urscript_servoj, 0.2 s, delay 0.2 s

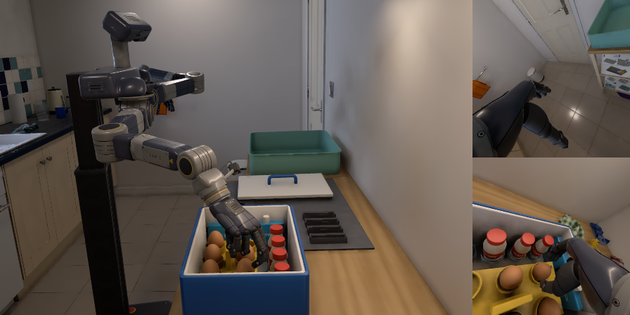R joints 95 85 -89 45 88 -50 -3, 334 -795 151, 0 0 -100, 68 -73 0, 49, tips 15 15 124, 24 79 126, 6 79 125, -10 41 65, -22 39 58. L joints 42 98 79 99 -62 -102 -90, 162 627 274, 0 0 -100, -71 -71 0, 96, tips 15 12 123, 21 -106 124, 4 -106 125, -13 -107 122, -28 -104 102. Torso joints 637. Base. Camera 200 -1626 612, 14 95 -27, 99 -16 -4
servoj([1.6594, 1.4822, -1.5475, 0.7918, 1.5315, -0.8763, -0.0610]) # right
rq_move(124) # right
set_thumb([0.015, 0.015, 0.124]) # right
set_index([0.024, 0.079, 0.126]) # right
set_middle([0.006, 0.079, 0.125]) # right
set_ring([-0.010, 0.041, 0.065]) # right
set_little([-0.022, 0.039, 0.058]) # right
servoj([0.7255, 1.7089, 1.3812, 1.7307, -1.0842, -1.7798, -1.5702]) # left
rq_move(0) # left
set_thumb([0.015, 0.012, 0.123]) # left
set_index([0.021, -0.106, 0.124]) # left
set_middle([0.004, -0.106, 0.125]) # left
set_ring([-0.013, -0.107, 0.122]) # left
set_little([-0.028, -0.104, 0.102]) # left
set_torso([0.637])
set_base([0.000, 0.000, 0.0000])

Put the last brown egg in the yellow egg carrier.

servoj([1.6952, 1.5431, -1.4469, 0.8503, 1.6875, -1.0312, -0.3663]) # right
rq_move(120) # right
set_thumb([0.015, 0.014, 0.124]) # right
set_index([0.024, 0.080, 0.126]) # right
set_middle([0.006, 0.080, 0.125]) # right
set_ring([-0.010, 0.040, 0.066]) # right
set_little([-0.022, 0.040, 0.058]) # right
servoj([0.7249, 1.7041, 1.3866, 1.7329, -1.0795, -1.7761, -1.5730]) # left
set_torso([0.640])
set_base([0.000, 0.000, 0.0003])
